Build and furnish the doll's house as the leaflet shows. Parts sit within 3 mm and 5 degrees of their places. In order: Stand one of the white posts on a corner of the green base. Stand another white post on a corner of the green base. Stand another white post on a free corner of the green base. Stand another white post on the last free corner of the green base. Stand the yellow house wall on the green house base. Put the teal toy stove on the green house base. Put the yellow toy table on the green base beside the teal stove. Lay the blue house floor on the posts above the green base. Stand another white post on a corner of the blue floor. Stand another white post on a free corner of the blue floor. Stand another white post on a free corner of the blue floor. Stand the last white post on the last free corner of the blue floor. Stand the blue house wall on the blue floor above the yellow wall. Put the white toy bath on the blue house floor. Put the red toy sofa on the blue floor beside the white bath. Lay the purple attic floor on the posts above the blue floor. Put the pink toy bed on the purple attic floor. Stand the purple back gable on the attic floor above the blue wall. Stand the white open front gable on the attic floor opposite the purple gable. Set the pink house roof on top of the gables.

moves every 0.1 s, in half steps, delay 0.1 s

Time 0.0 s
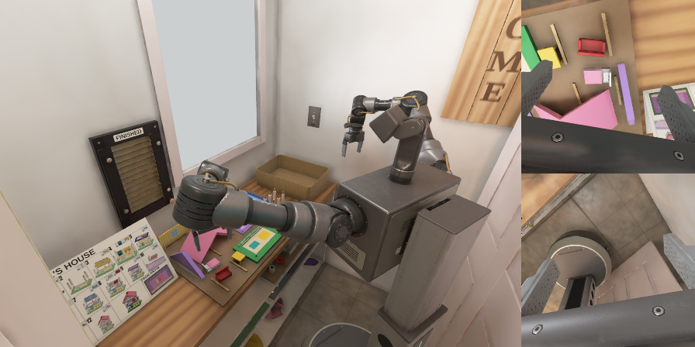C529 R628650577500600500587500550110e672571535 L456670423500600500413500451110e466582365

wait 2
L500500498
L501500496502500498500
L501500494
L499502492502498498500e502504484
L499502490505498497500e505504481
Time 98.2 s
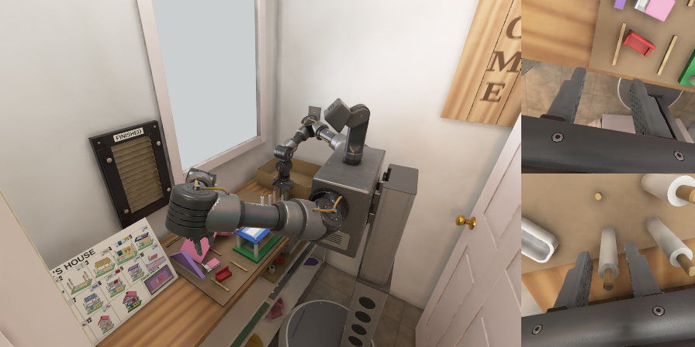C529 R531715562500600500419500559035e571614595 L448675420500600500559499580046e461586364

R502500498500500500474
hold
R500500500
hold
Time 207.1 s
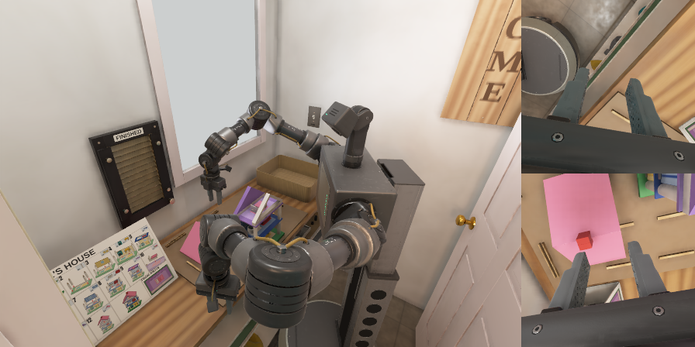C529 R445668485501600500582499443041e495579520 L470675362499600500402499519040e506586316

R441582503e463596466
R465586503e472586484
R486572502
R496548499
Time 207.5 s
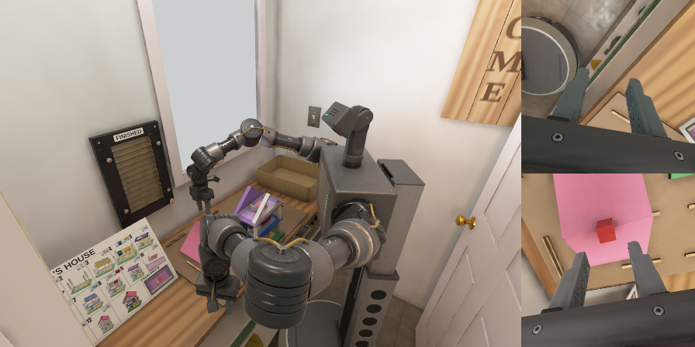C529 R432683486501600500582499443041e488596512 L470675362500600500402500519040e506586316

R500524500
hold
hold
hold
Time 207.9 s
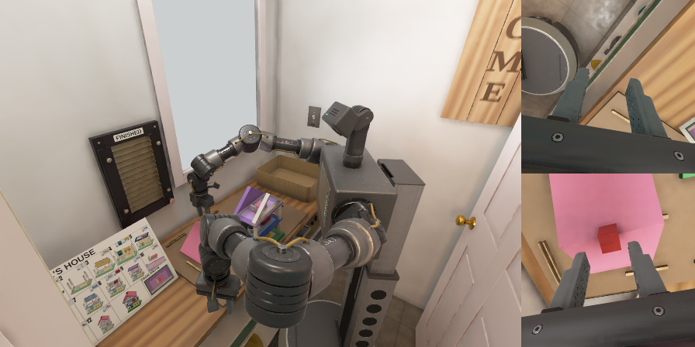C529 R432690486500600500582500443041e487601512 L470675362500600500402499519040e506586316

R500500500
R502508498
R502522498
R502540498
R500554500
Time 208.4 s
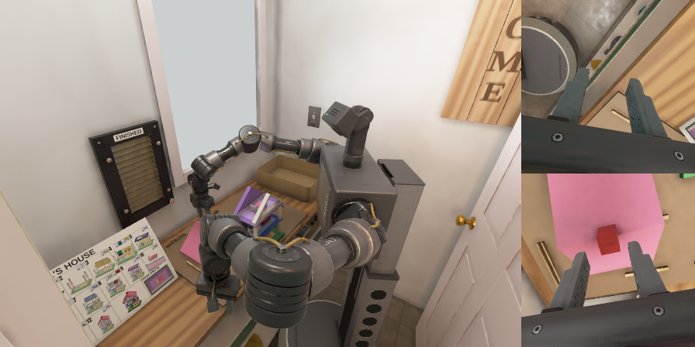C529 R432692486500600500582500443041e486602512 L471675362500600500402500519040e506586316

R500552500
R500538500e495534503
R500520500e497522504
Re498514502
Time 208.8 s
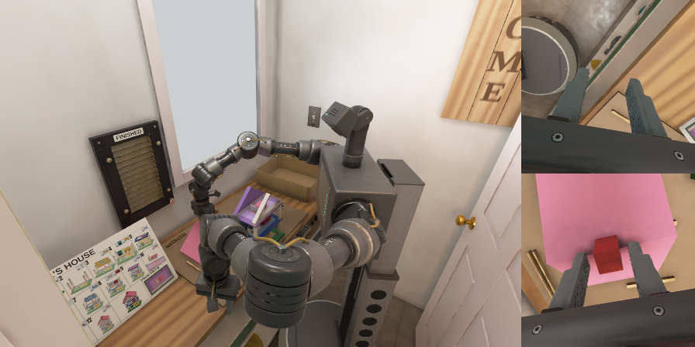C529 R432702485500600500582500443041e485609511 L470675362500600500402500519040e506587316

R502500500
hold
R500500500500500500472
hold
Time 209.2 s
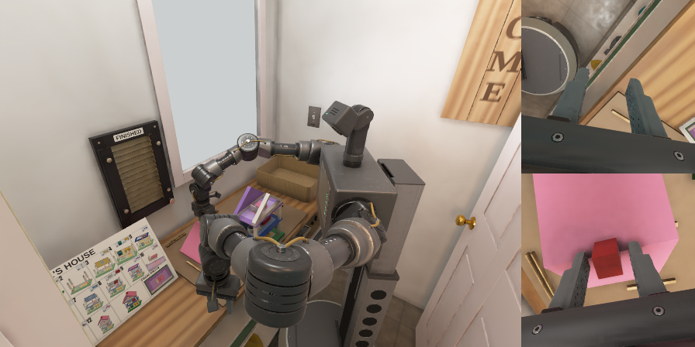C529 R432703485500600500582500443041e485611512 L470675362500600500402500519040e506586316

R500500500
hold
hold
hold
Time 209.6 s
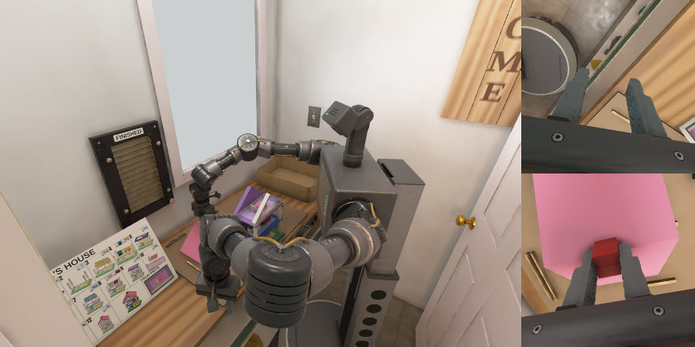C529 R432703485500600500582500443024e485611512 L470675362500600500402500519040e506586316

R500490502
R500474502
R500446500
R502418498
R502394498
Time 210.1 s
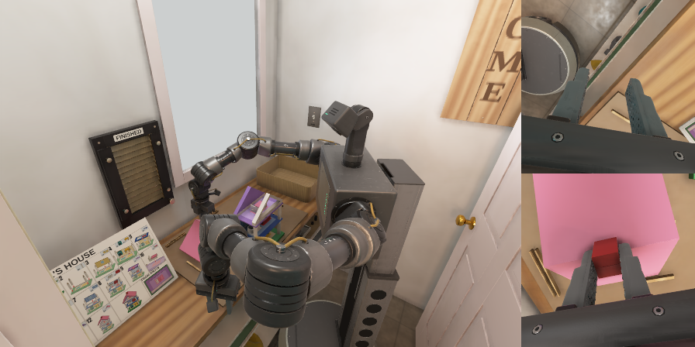C529 R432698486500600500582500443024e485607512 L470675362500600500402500519040e506586316

R502384500
R502384500
R500384500
R498382500
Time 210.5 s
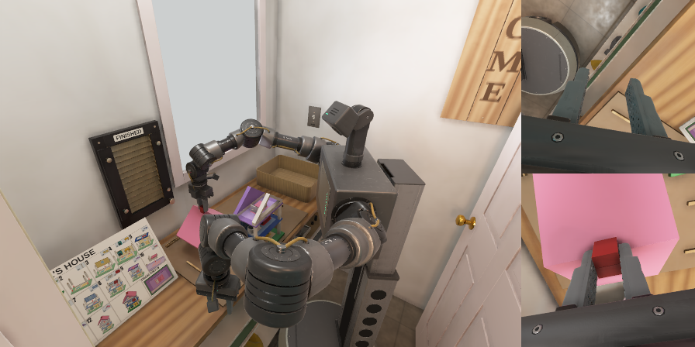C529 R432672485500600500582500443024e490589510 L470675362500600500402500519040e506586316

R500382498e531434458
R502384498e534436450
R504380499e540434451
R518384501e541432468
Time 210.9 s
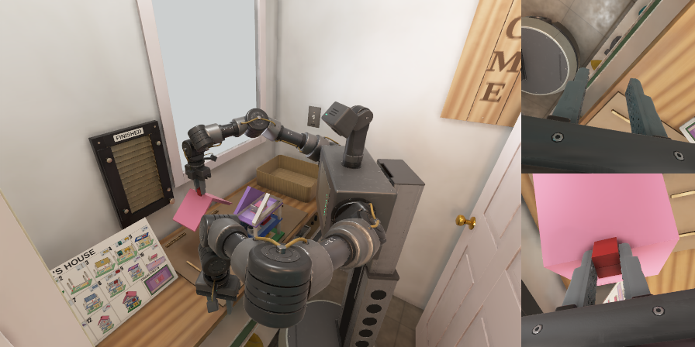C529 R432648485500600500582500443024e496576501 L470675362500600500402500519040e506586316

R538392504
R562410505
R588434505500502500500e561414568
R604454505e569418593
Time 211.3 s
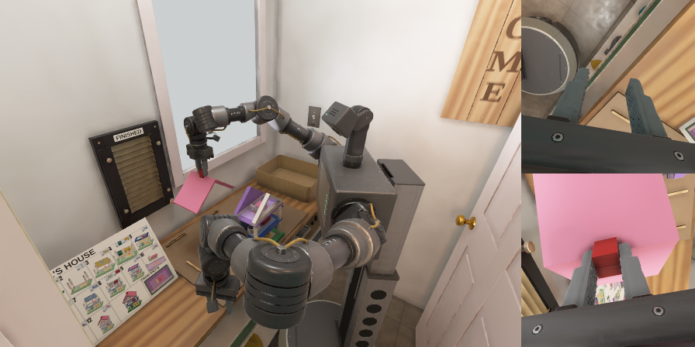C529 R441627485500600500582500443024e507560506 L470675362500600500402500519040e506586316

R615468505e568432597
R617478503498502498500e561452594
R617486501e553468589
R619492502e548478584
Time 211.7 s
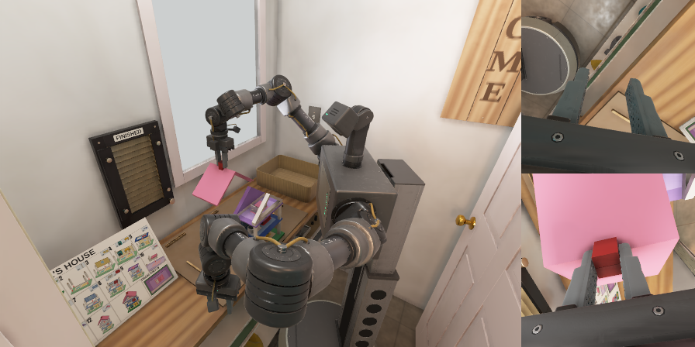C529 R462621486499600500582501442024e517550520 L471675362500600500402500519040e506586316

R619500504e545488579
R611516504500502500500e532500571
R601544503e515514565
R575570501e490528551
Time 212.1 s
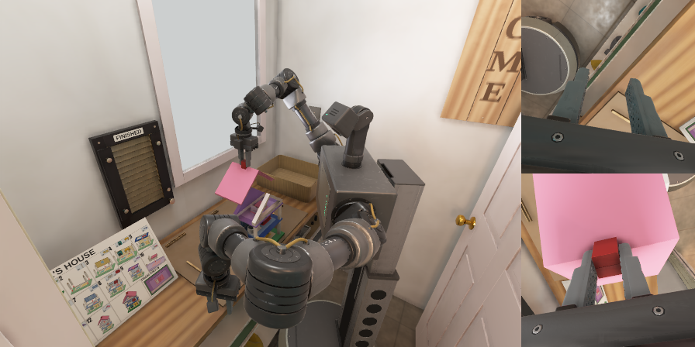C529 R486622487499600500581501441024e527547537 L471675362500600500402500519040e506587316

R544592501e467540533
R520588501e459540516
R506568499e465532507
R502538498e479520503
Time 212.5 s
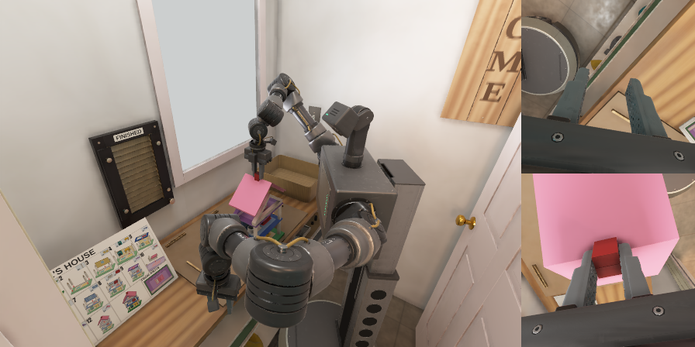C529 R496638487499600500581501441024e522554544 L470675362500600500402500519040e506586316

Re492508501
R504502501
hold
hold
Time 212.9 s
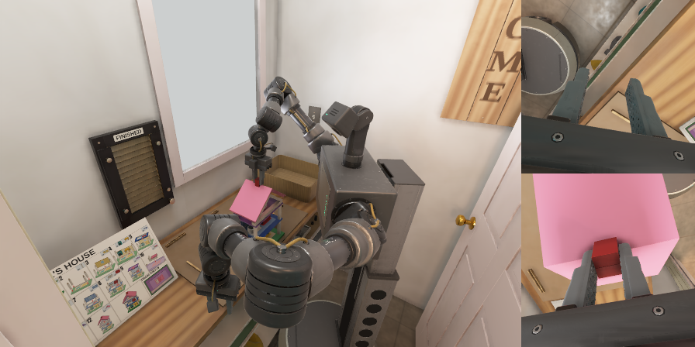C529 R497643487500600500581500441024e519556544 L471675362500600500402500519040e506586316

hold
hold
R500500498
R498504498
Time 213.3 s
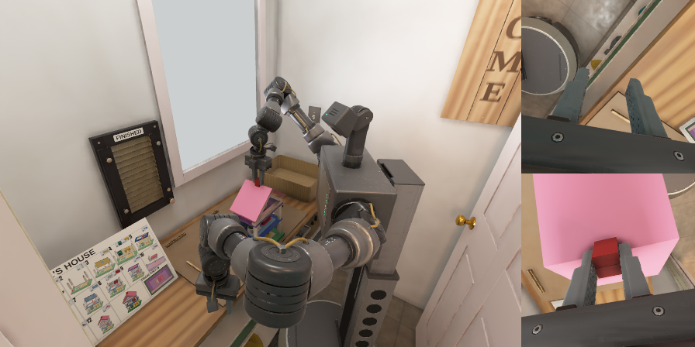C529 R497643487500600500581500441024e519556544 L470675362500600500402500519040e506586316

R498510498
R498512500
R500510500
R500510500
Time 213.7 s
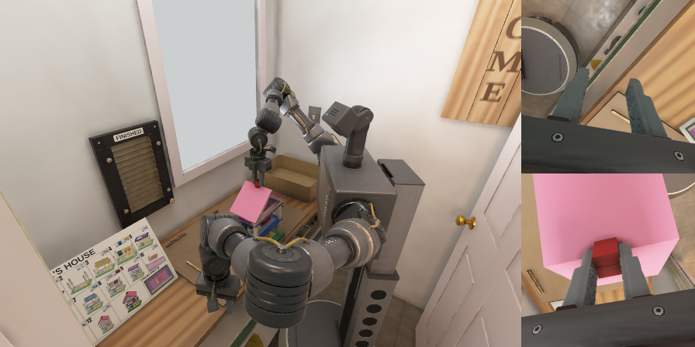C529 R496646487500600500581500441024e518558544 L470675362500600500402500519040e506586316

R502510500
R502510500
R500510500
R500510500
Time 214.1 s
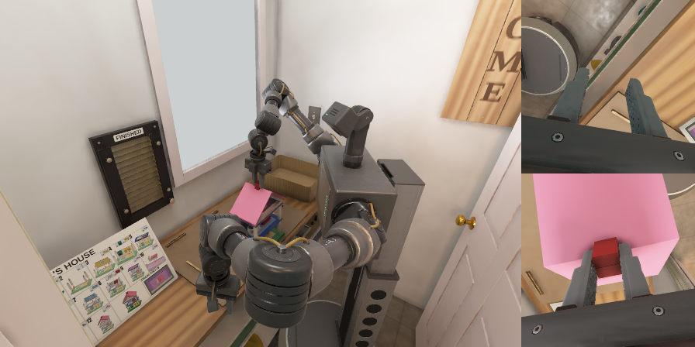C529 R496648487500600500581500441024e516559544 L470675362500600500402500519040e506586316

R500508500
hold
hold
hold
